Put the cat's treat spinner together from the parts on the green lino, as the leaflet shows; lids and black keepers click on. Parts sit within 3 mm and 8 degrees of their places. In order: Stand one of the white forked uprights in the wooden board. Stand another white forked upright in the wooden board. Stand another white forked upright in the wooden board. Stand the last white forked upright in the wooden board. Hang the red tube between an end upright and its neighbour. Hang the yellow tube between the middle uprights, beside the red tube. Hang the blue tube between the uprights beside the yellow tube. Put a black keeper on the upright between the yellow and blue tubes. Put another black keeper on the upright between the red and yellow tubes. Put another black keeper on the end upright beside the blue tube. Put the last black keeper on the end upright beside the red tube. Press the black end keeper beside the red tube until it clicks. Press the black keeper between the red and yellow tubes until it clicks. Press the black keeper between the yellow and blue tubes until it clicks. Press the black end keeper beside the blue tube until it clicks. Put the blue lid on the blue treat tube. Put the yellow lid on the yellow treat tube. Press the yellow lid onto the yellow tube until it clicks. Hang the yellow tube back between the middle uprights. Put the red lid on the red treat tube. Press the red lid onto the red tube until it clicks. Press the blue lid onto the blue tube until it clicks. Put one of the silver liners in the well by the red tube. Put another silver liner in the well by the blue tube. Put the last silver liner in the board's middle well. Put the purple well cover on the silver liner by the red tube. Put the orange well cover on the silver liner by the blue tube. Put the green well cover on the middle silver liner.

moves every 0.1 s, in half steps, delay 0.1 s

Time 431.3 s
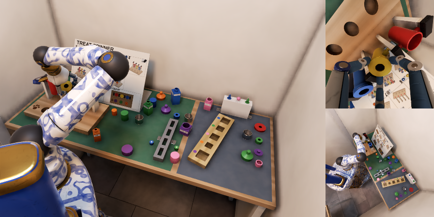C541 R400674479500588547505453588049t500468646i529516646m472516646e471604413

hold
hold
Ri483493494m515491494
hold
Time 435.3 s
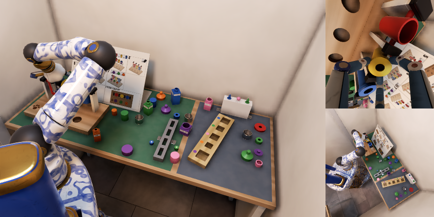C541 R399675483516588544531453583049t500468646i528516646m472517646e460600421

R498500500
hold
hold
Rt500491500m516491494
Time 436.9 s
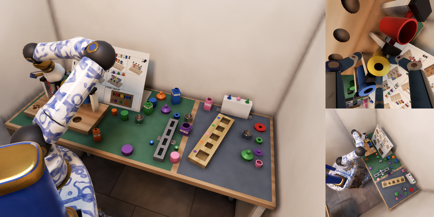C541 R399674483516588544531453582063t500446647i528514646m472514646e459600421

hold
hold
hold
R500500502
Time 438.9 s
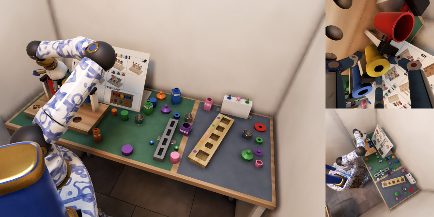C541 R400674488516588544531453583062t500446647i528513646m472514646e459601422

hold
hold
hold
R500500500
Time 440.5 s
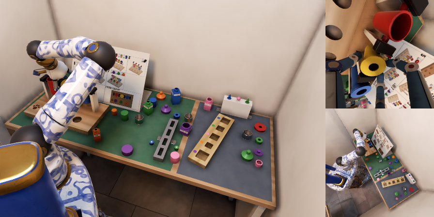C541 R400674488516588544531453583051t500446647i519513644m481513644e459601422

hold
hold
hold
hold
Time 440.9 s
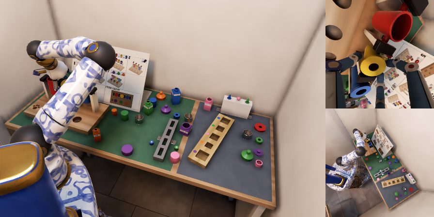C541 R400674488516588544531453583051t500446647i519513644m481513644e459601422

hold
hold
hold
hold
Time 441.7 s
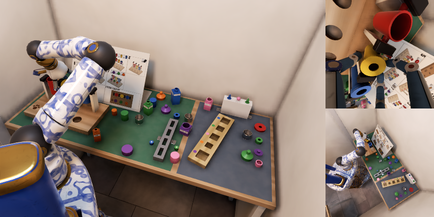C541 R400674488516588544531453583051t500446647i519513644m481513644e459601422

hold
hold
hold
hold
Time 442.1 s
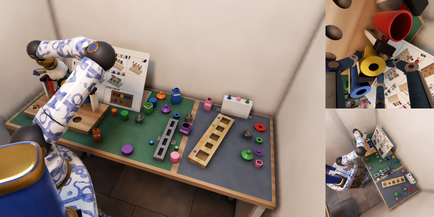C541 R400674488516588544531453583051t500446647i519513644m481513644e459601422

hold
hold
Rt500493500i499500500m501500500
Rt500492500i499500500m501500500
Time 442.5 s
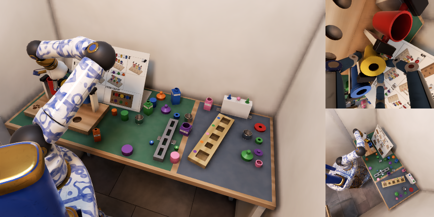C541 R400674488516588544531453583051t500446647i519513644m481513644e459601422

Ri500499500m500499500
Rt500494500
Rt500495500
hold
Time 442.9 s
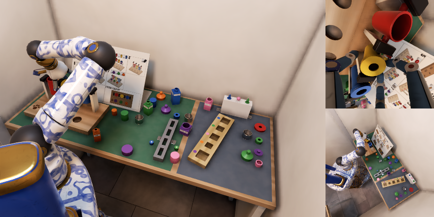C541 R400674488516588544531453583058t500437647i519513644m480513644e459601422

Rt500496500i500500499m501500499
Rt500496500i499501499
hold
Rt500498500
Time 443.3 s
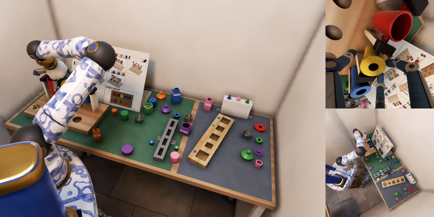C541 R400674488516588544531453583061t500431647i519513643m481513643e459601422

Rm501500500
Ri500500501m501500501
hold
Rm500500501
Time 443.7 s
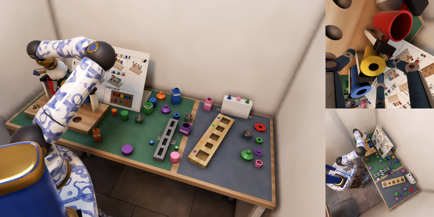C541 R400674488516588544531453583062t500430647i519514644m481514644e459601422

Ri500499500
R500500502m499499499
R503500504
R503500504
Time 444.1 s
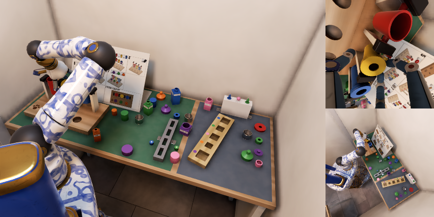C541 R400674488516588544531453583062t500430647i519513644m480513644e459601422

R503500504
R501500504
R501500504m500501500
R501500504i500499501m500500502
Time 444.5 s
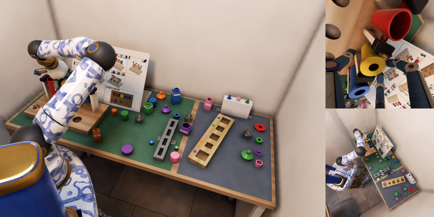C541 R401674489516588544531453583062t500430647i519513644m480513643e459601422

R503500504m501499501
R503500504m502498501
Ri500499501m501498501
R500498502i500499501
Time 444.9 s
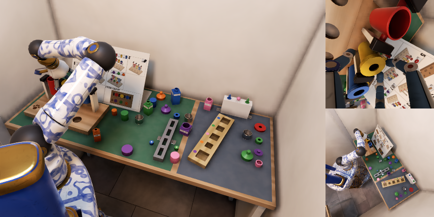C541 R401674490516588544531453583061t500430647i519512645m481512645e459601422

R500498502m499500501
R500500502m499500501
R500500502
R501500504
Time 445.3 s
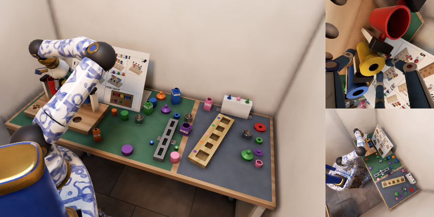C541 R401674490516588544531453583061t500430647i520512646m480512646e459602423

hold
hold
hold
hold
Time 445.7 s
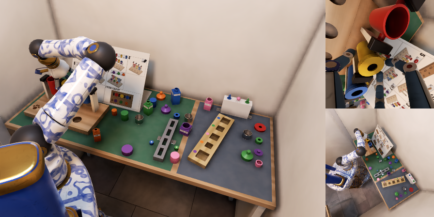C541 R401674491516588544531453583061t500430647i520512646m480512646e459602423

hold
hold
hold
hold
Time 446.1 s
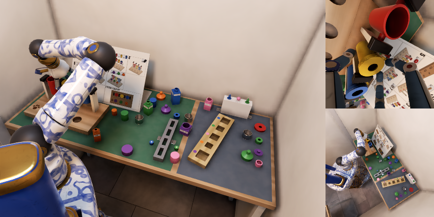C541 R401674491516588544531453583061t500430647i520512646m480512646e459602423

hold
hold
hold
R500498500t500501500
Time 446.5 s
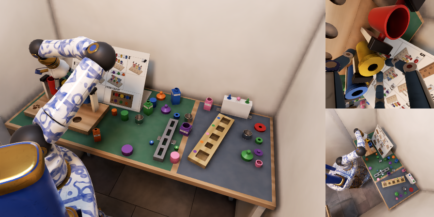C541 R401674491516588544531453583061t500430647i520512646m480512646e459602423

R500494500t500502500
R500490500e502502500
R500484498496500501500
R500482498492498501500
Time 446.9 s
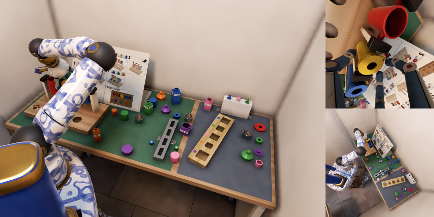C541 R401673491516588544531453583060t500432647i520512646m480512646e459602422

R500480498485498505500
R498478498479498508500
R498478498475500508500
R500482498477500508500
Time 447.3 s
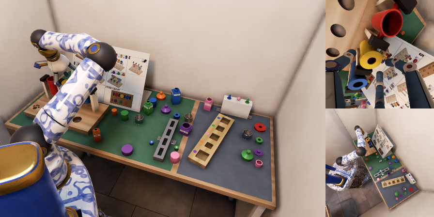C541 R401668490511594531532467589060t500432647i520512646m480512646e459602423

R501482496477500508500
R501482494475500508500
R501482494473500509500
R501484496475500508500
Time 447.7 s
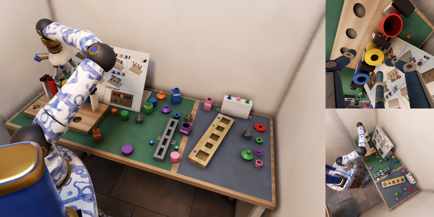C541 R401665488505599514534485593060t500432647i520512646m480512646e458604426

R501490496485500505500
hold
R500500498498500500500
hold
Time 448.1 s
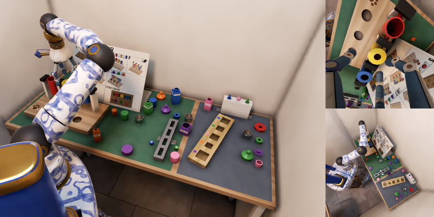C541 R401664487503600507534493594060t500432647i520512646m480512646e457605427

hold
hold
hold
hold
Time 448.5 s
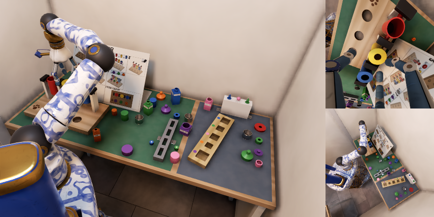C541 R401664487503600506534493594060t500432647i520512646m480512646e457606427

hold
hold
hold
hold
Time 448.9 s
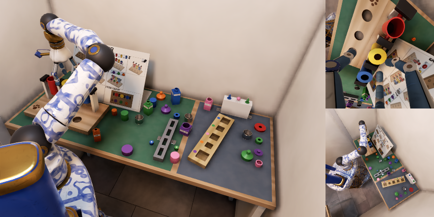C541 R401664487503600506534493594060t500432647i520512646m480512646e457606427

hold
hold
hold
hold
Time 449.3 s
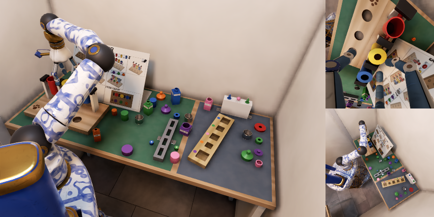C541 R401664487503600506534493594060t500432647i520512646m480512646e457606427

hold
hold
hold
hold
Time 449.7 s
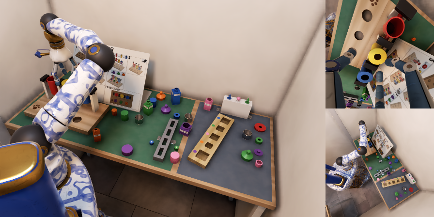C541 R401664487503600506534493594060t500432647i520512646m480512646e457606427

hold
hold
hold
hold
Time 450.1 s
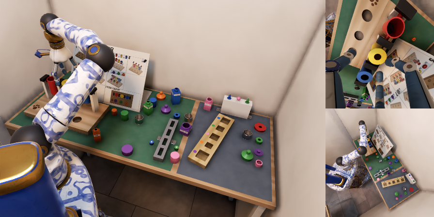C541 R401664487503600506534493594060t500432647i520512646m480512646e457606427

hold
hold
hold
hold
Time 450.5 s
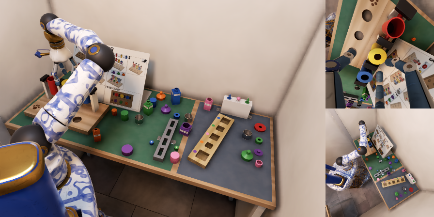C541 R401664487503600506534493594060t500432647i520512646m480512646e457606427

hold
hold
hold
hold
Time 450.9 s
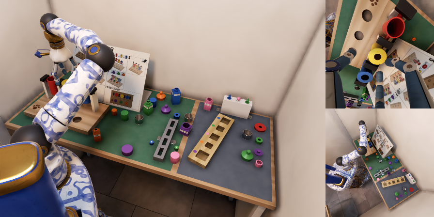C541 R401664487503600506534493594060t500432647i520512646m480512646e457606427

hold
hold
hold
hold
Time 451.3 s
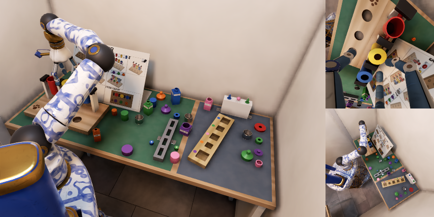C541 R401664487503600506534493594060t500432647i520512646m480512646e457606427

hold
R500490502500480500500t500505500i506503501m494503501
R500480502498464500500t500515500i516509500m485509500e505512503
R502484500498470500500t500519500e503510504
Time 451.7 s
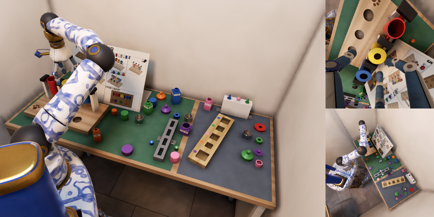C541 R401662488502600506525493597061t500435647i522513646m478513647e457606427

Rt500517500
Rt500512500i505503500m495503500
Rt500502500i497498500m503498500
Rt500511498i483490495m517490495
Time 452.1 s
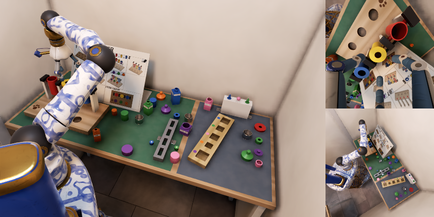C541 R401661487501600506516494598068t500455647i535520646m465520646e458607427

Rt500504500i501500500m499500500 B500499499
Ri505503501 B499496497
Rm490506502 B497490492
B494484487
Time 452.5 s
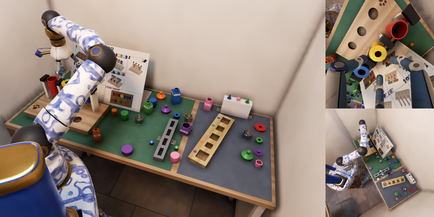C541 R404661488501600506517494598063t500459647i534519647m467519646e460607427

B492478482
B491473478
B489469473
B487465470
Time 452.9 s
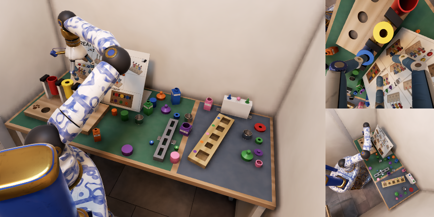C541 R421661489502600506522494597066t500459647i535520647m465520646e471607426

B486460467
B485457464
B483454461
B482452460
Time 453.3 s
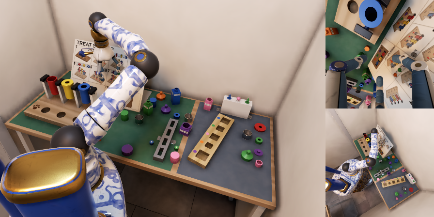C541 R452661488502600505532494595066t500459647i535520647m465520646e495607421

B482451459
B482451458
B482451458
B482452460
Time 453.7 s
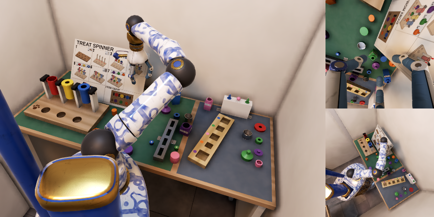C541 R494661482503600505544494589066t500459647i535520647m465520646e531607408

B483453461
B484456463
B486459465
B487463469
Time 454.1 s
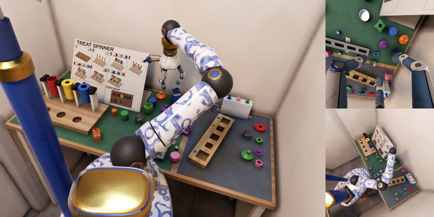C541 R524661474503600505553494585066t500459647i535520647m465520646e551607399

B488466472
B490471476
B492476480
B494482485
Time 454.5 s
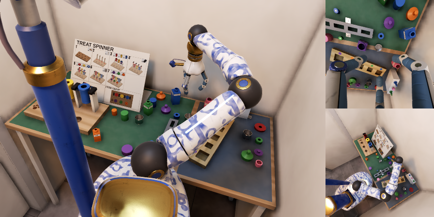C541 R548661466504600505559494580066t500459647i535520647m465520646e569607388

B496488490
B498494494
hold
B499499499
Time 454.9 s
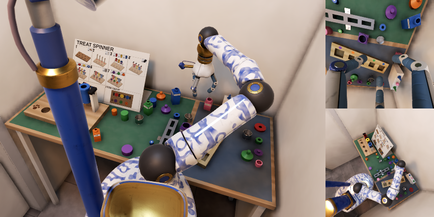C541 R555661463504600505561494579066t500459647i535520647m465520646e576607383

B499498499
B499497498
B499496497
B499495496
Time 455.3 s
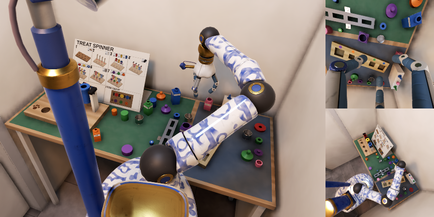C541 R556661462504600504562494578066t500459647i535520647m465520646e577607382

B498494496
B498494495
B498493494
B498493493
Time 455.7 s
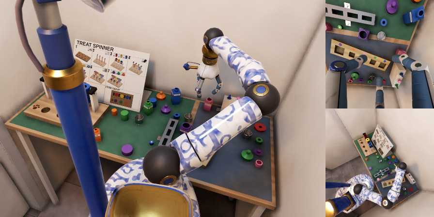C541 R561661460504600504563494577066t500459647i535520647m465520646e580607380

B497492493
B497491493
B497490493
B497490492
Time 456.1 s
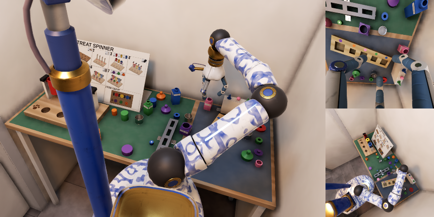C541 R567661457504600504565494576066t500459647i535520647m465520646e585607377

B496490491
B496490491
B496490491
B497489491
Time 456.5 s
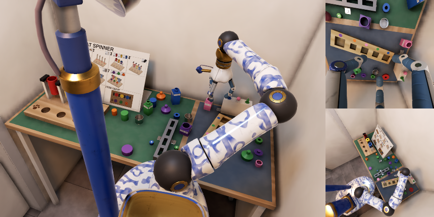C541 R574661454504600504566494574066t500459647i535520647m465520646e590607373

B497489491
B497489492
B496490492
B496490491
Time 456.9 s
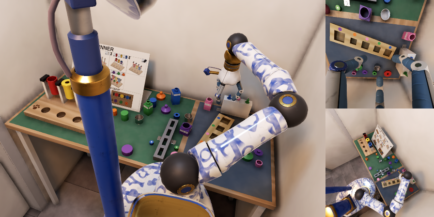C541 R580661450504600504568494573066t500459647i535520647m465520646e594607370

B497490491
B497490492
B497491493
B497491493
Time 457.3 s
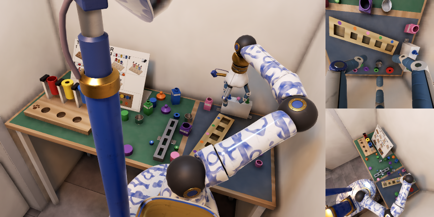C541 R587661447504600504570494571066t500459647i535520647m465520646e598607366

B497492493
B497492494
B498493494
B498494495
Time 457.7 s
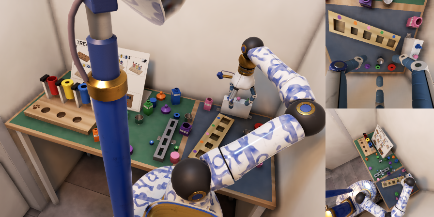C541 R593661443504600504571494570066t500459647i535520647m465520646e603607361

B499495496
B499496497
B499497497
B499498497
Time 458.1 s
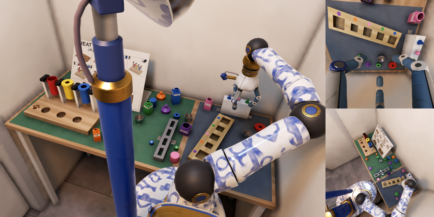C541 R596661442504600504572494569066t500459647i535520647m465520646e605607360

hold
B500499500
hold
hold
